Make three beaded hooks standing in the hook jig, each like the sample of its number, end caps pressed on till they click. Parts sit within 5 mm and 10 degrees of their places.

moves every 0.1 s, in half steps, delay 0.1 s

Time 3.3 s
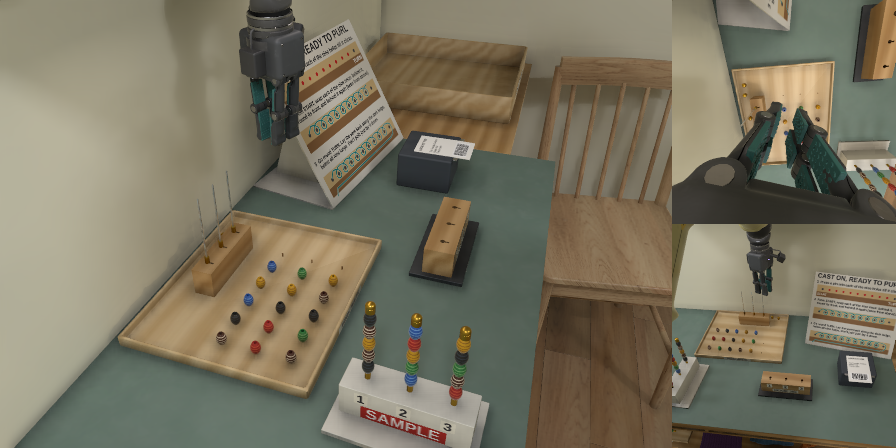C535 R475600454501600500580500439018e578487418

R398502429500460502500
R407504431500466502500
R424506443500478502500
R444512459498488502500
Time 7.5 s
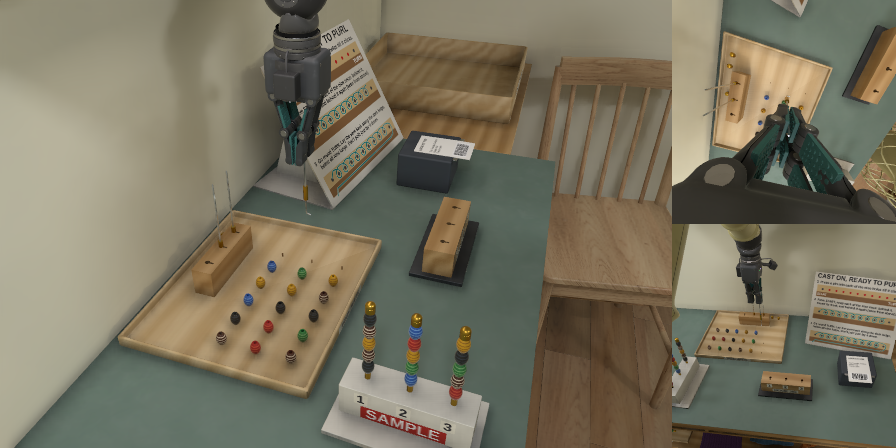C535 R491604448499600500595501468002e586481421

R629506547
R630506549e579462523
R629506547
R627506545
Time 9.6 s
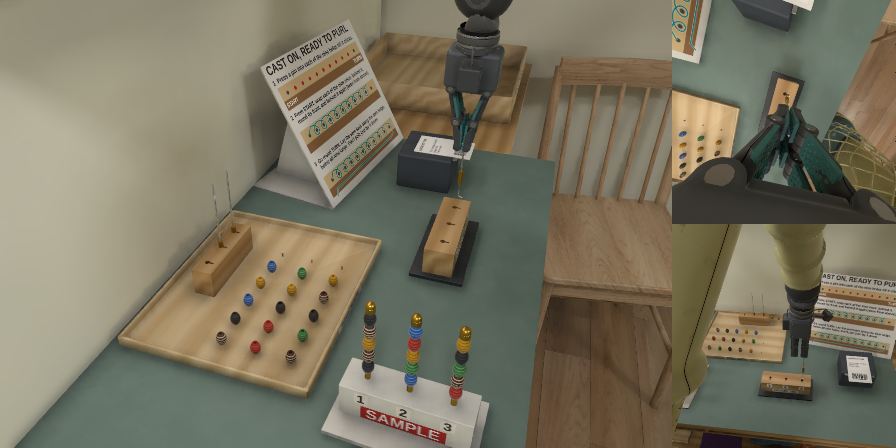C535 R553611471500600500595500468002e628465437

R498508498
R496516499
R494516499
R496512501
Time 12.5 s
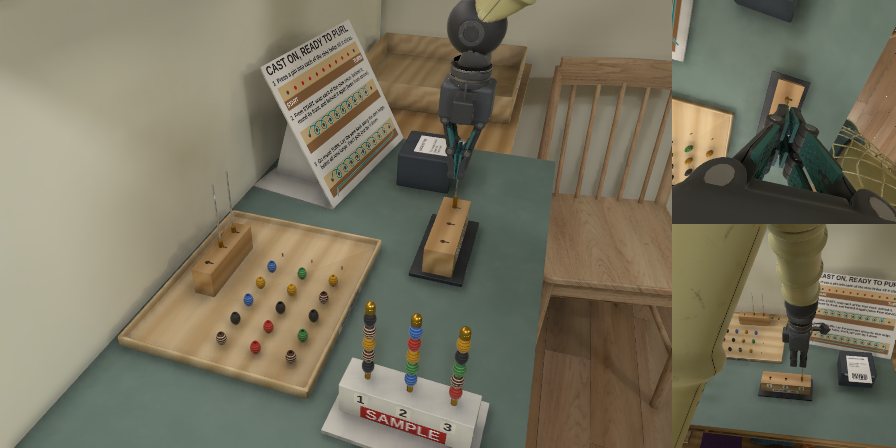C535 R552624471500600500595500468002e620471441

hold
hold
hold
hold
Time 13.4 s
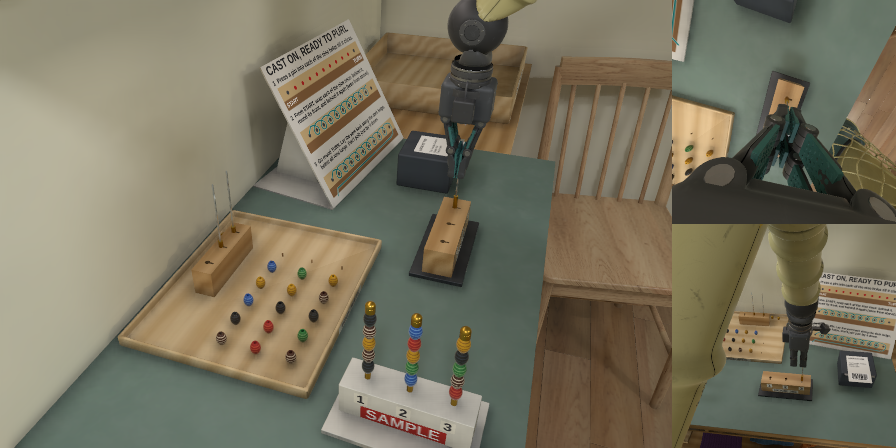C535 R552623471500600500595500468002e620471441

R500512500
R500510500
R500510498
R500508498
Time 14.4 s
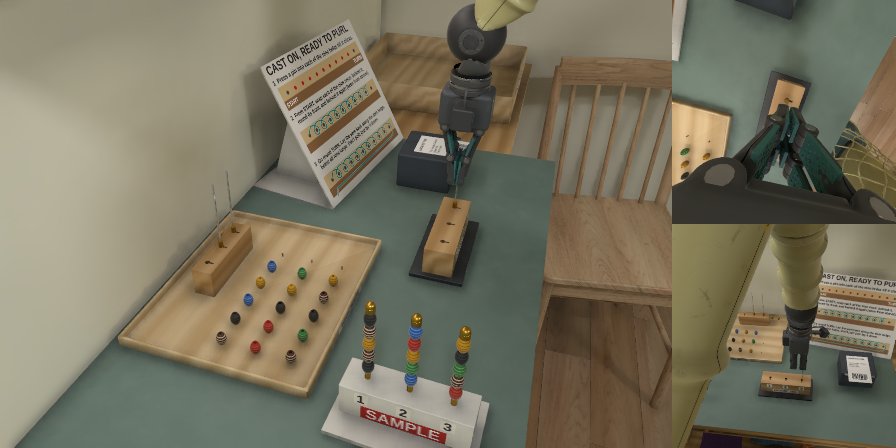C535 R552627471500600500595500468002e618472442

hold
hold
hold
hold
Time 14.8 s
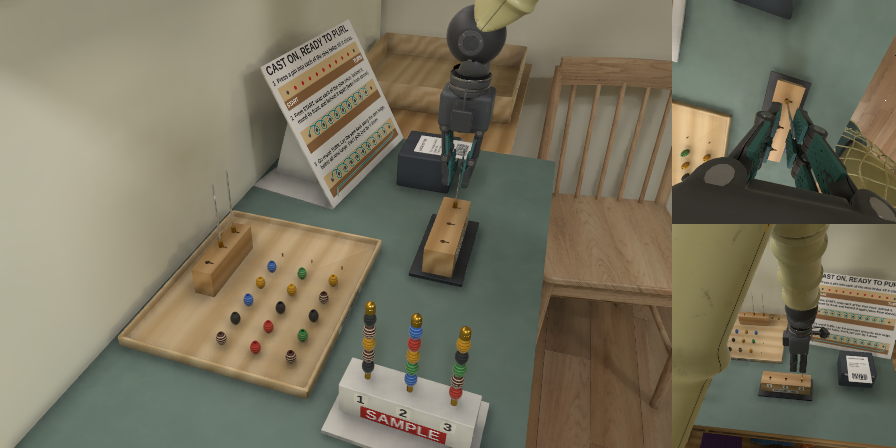C535 R552627471500600500594500467018e618472442

hold
hold
R502498498
hold
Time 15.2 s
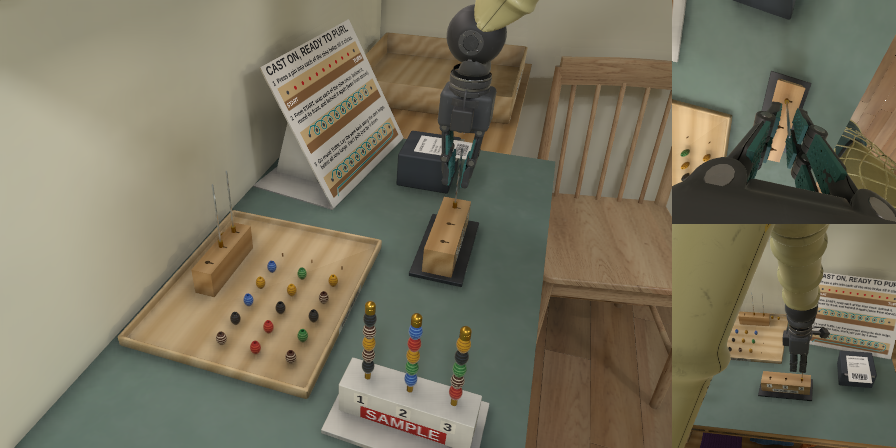C535 R553627471500600500594500467018e618472442

hold
R500500500
hold
R500496500
R500476500
R500452498
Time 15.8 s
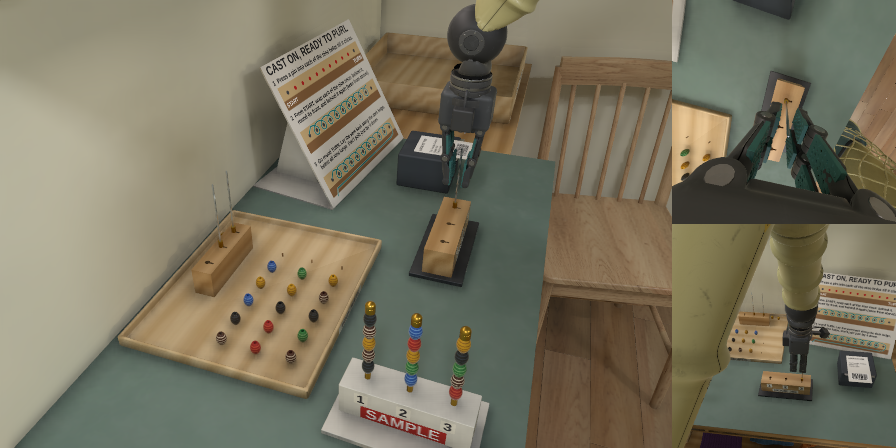C535 R553627471500600500594500467018e618472442

R499420496
R496396493
R486394485
R474408475
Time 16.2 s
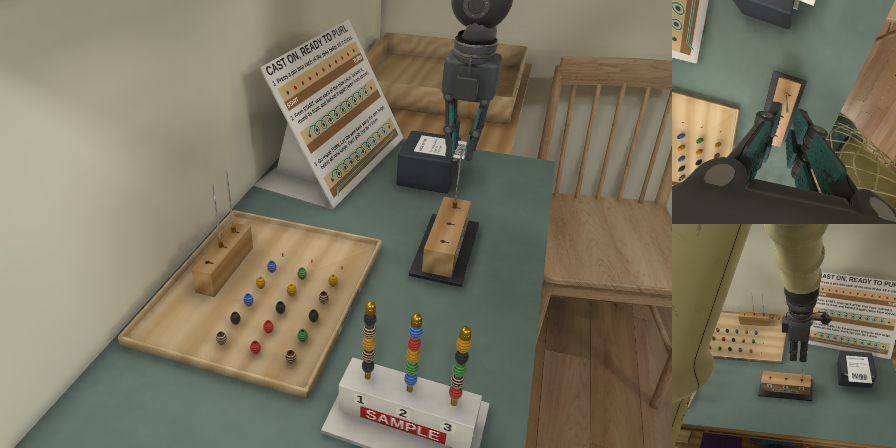C535 R552611470499600500594501467018e628465437

R458440460e495480458
R442474450e463494461
R414496447
R391508451
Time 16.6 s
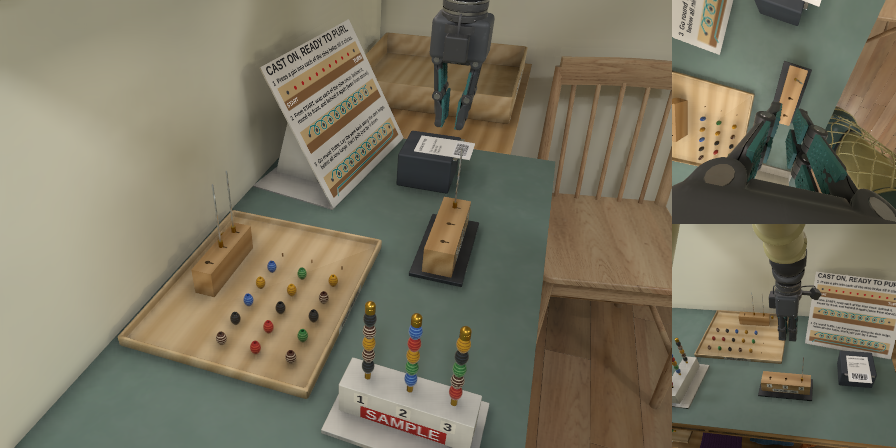C535 R544597462500600500594500467018e629461428

R376510460500498500500
R372510467
R369510474
R370512478
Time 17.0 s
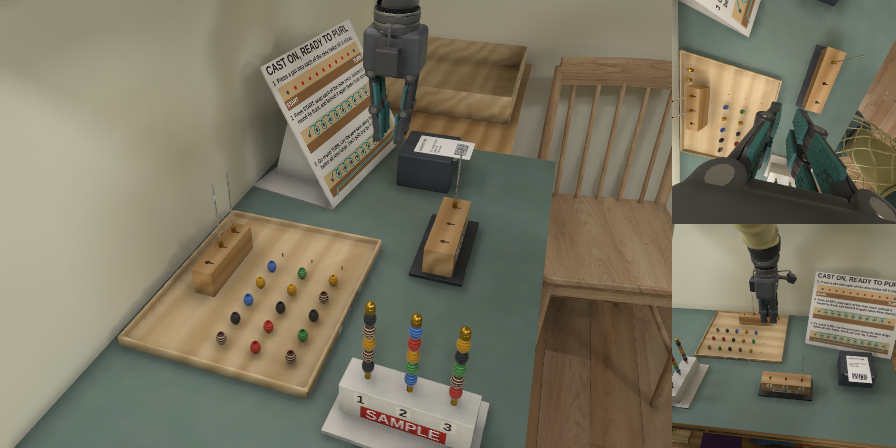C535 R518598453501600500595499468018e609468424

R370512480e406556484
R368510478
R368510478
R370510480
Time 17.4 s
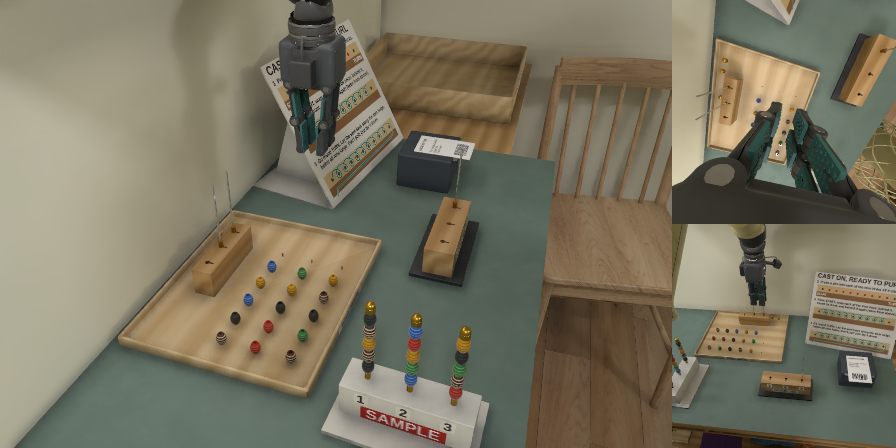C535 R489601449501600500595499468018e588480421

R375510481
R385510481
R406512484
R428516490
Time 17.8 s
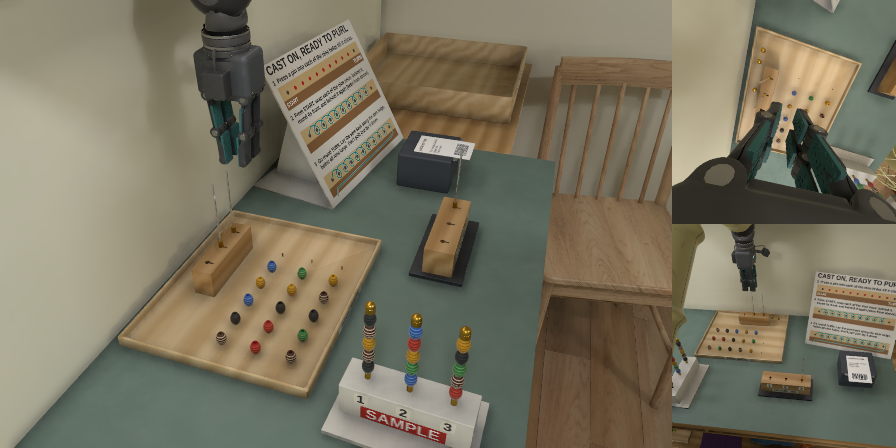C535 R462603444501600500595499468018e569497418

R458520495
R483520498
R496512501
hold
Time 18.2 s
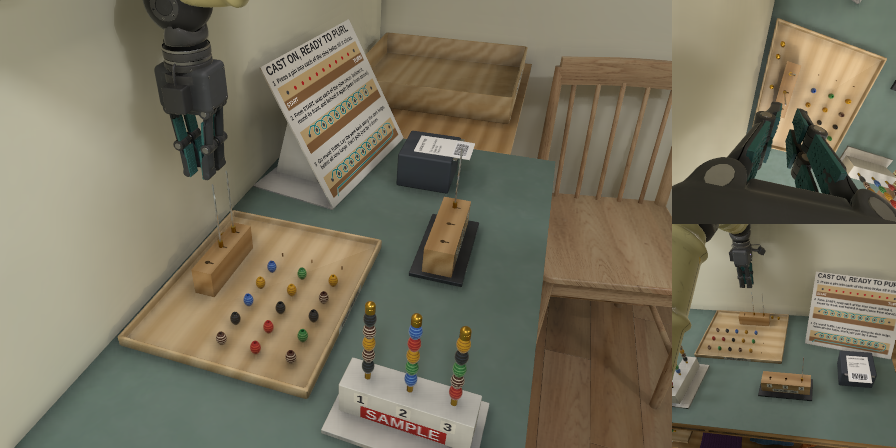C535 R452607442501600500595499468018e562507417

hold
hold
R500516498
R500534498
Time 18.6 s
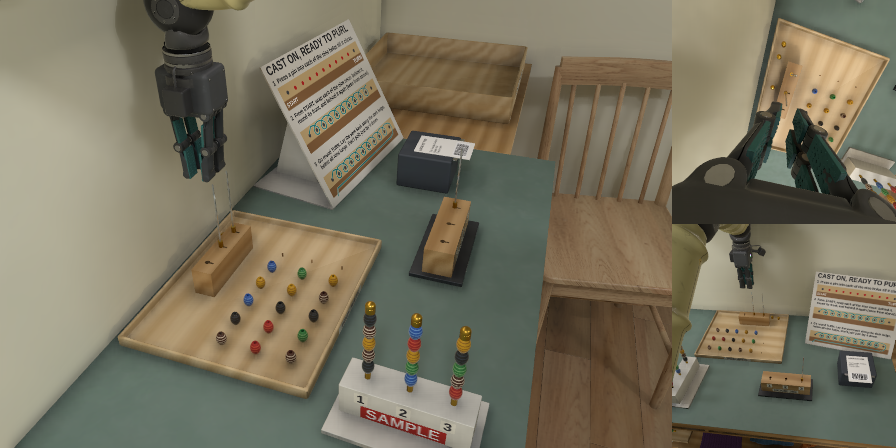C535 R452608443500600500595500468018e562507417

R500556500
R500566500
R500564500
R500554500
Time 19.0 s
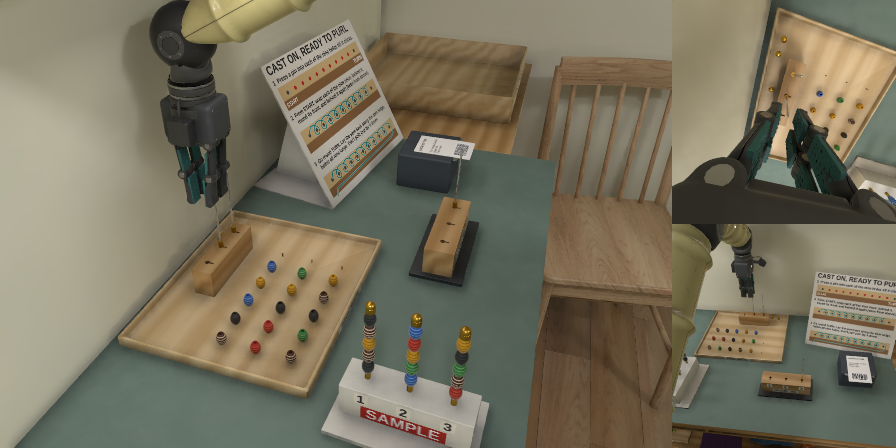C535 R451620442500600500595500468018e559512418

R502538498
R502522498
R500508500
R500502500500498500500
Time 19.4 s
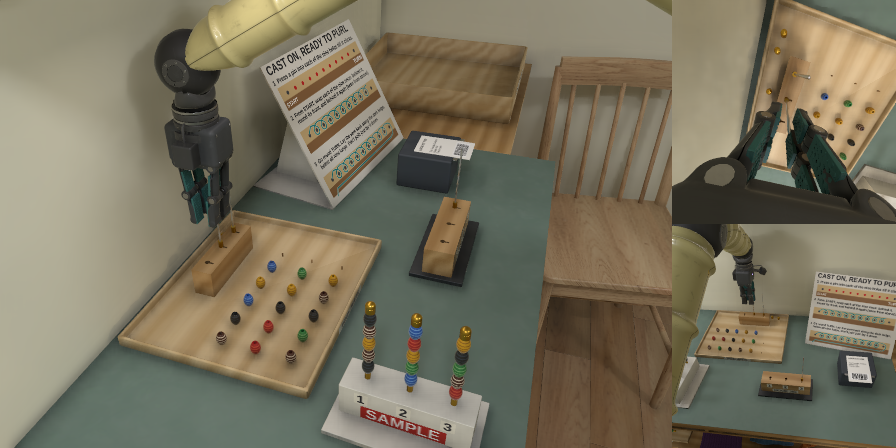C535 R452628442500600500595500468018e557516419

hold
hold
R500498500500500500482
hold
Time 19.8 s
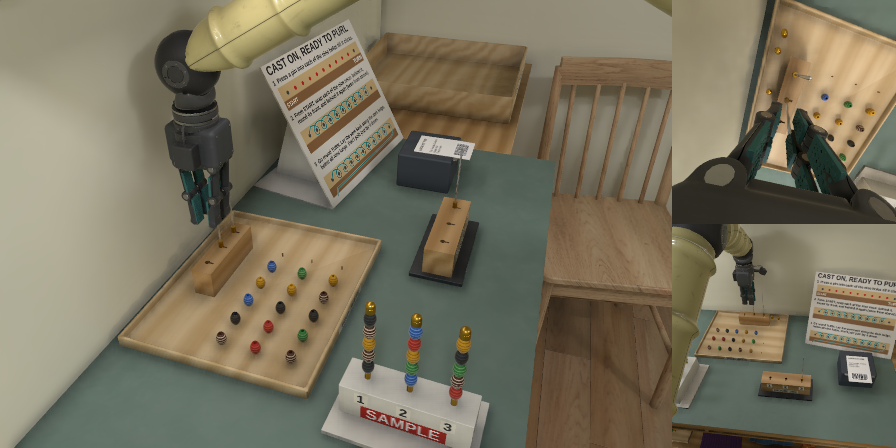C535 R452628442500600500595500468018e557517419

R500500500
hold
R500496500
R500476500
R502452500
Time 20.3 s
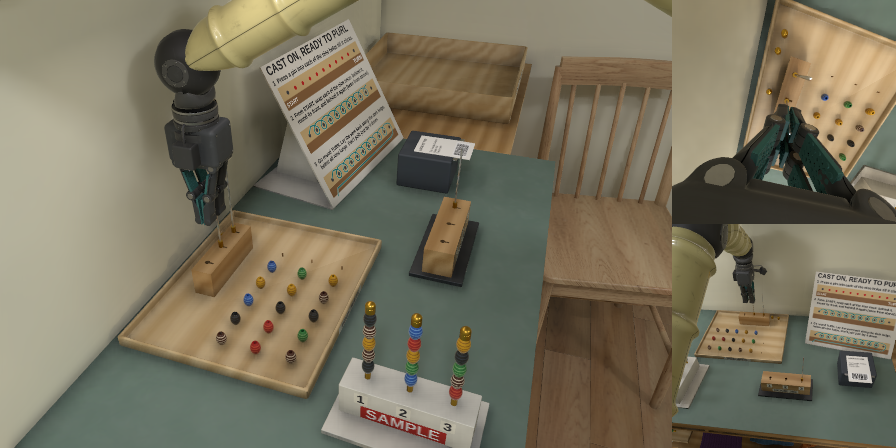C535 R451627442500600500595500468002e557517419

R502424498
R502408498e519458485
R508418500
R523440503
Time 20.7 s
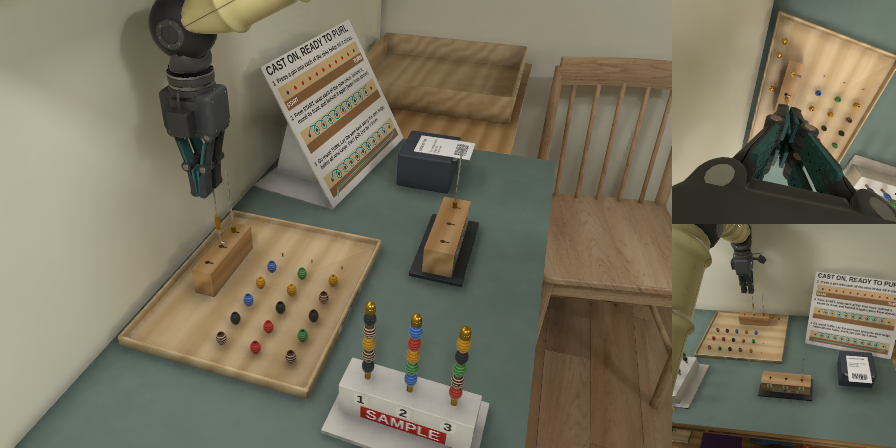C535 R452612442500600500595500468002e560509417

R559462509
R596478515
R621492518
R632504520
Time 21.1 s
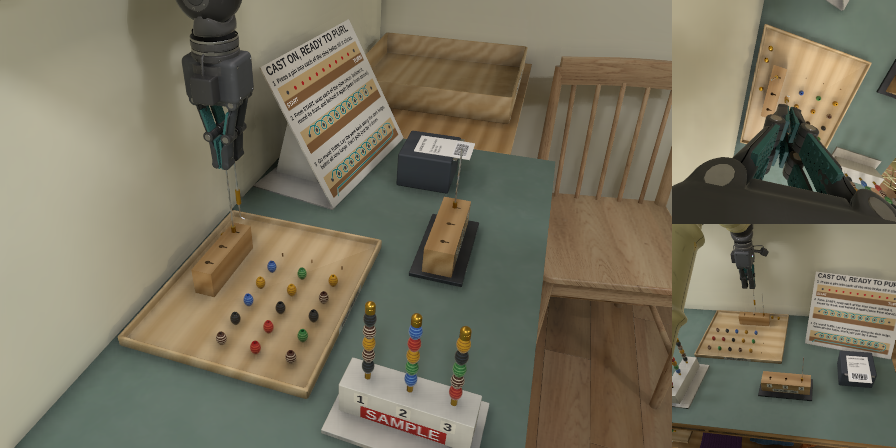C535 R464603444500600500595500468002e571495418

R636512521
R636510521
R636508521e581444513
R636510521
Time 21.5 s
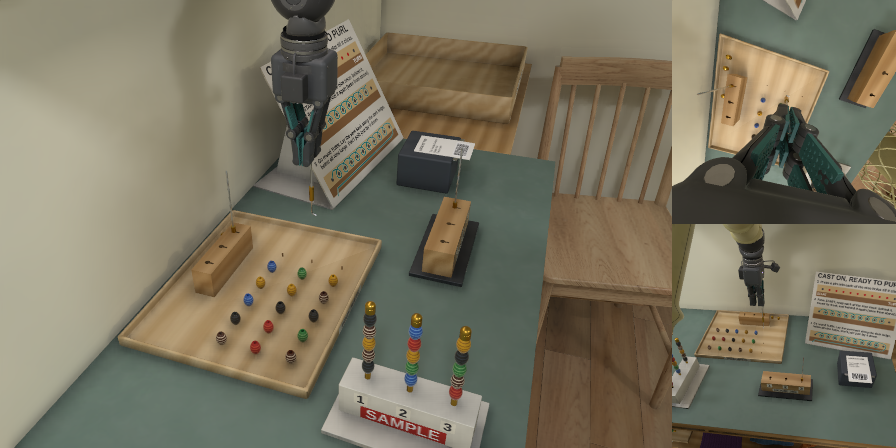C535 R493605449499600500595501469002e590479423

R636512521
R634510521
R630510522
R621510520
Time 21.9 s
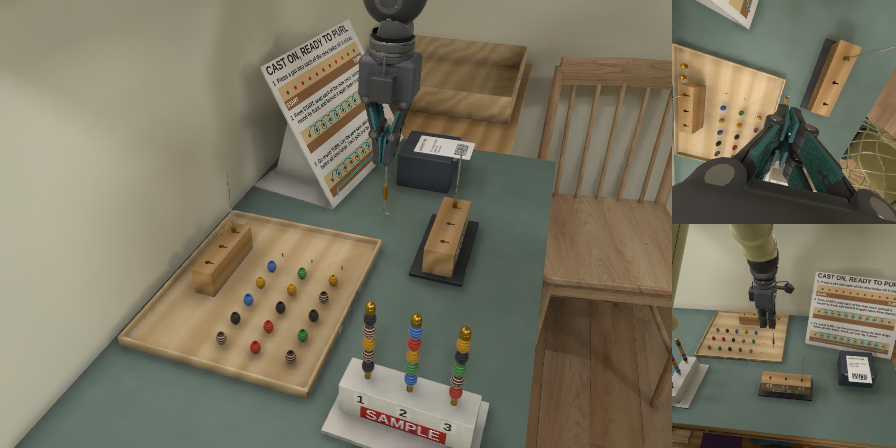C535 R523607453499600500595501469002e609469427

R602512516
R576516512e537484502
R545520508
R519520504
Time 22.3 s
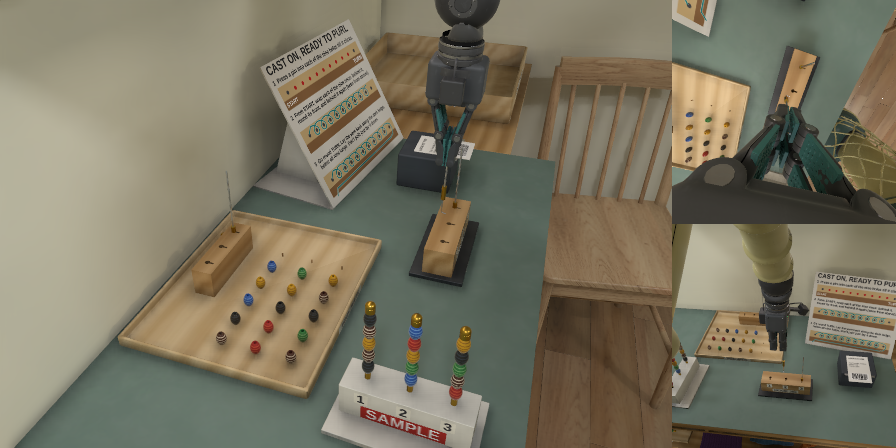C535 R546610457499600500595501469002e623464429

R504514501
hold
hold
hold
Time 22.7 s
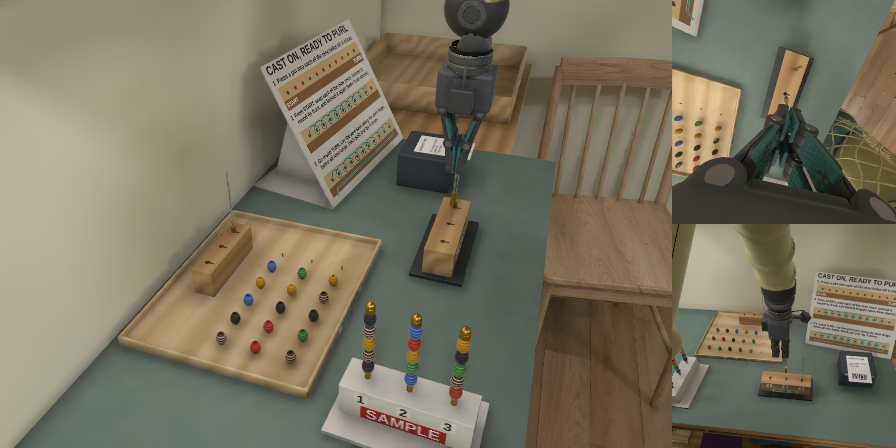C535 R548613457500600500595500469002e622464430

hold
R498504500
R498508502
R498510500
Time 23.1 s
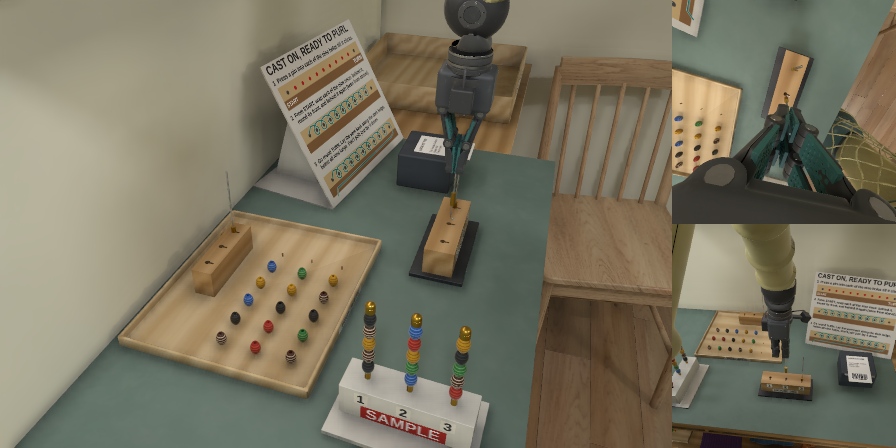C535 R548614458500600500595500469002e622464430

R500508500
R500508500
R500508498
R500510498
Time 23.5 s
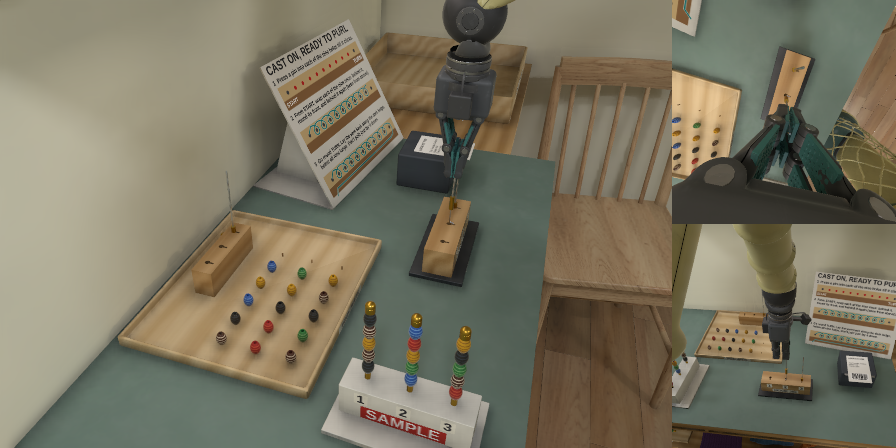C535 R548616458500600500595500469002e620465431

R500510500
R502510500
R502510500
R500510498
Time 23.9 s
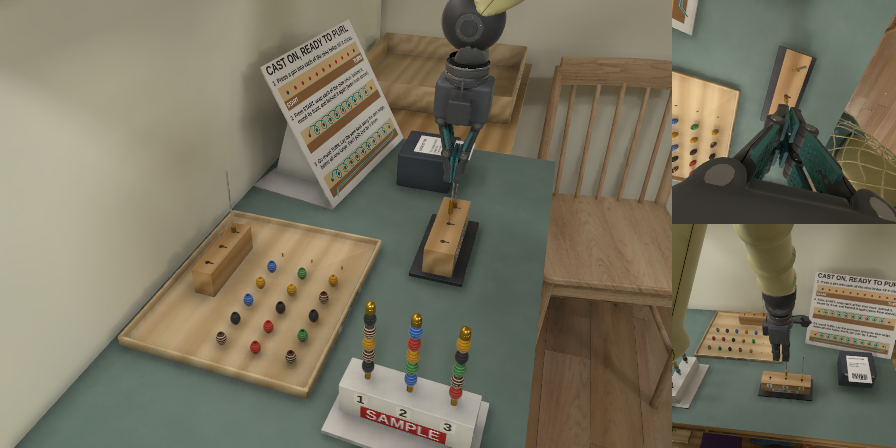C535 R548618458500600500595500469002e619466432

R500510498
R500510500
R500510500
R500510500
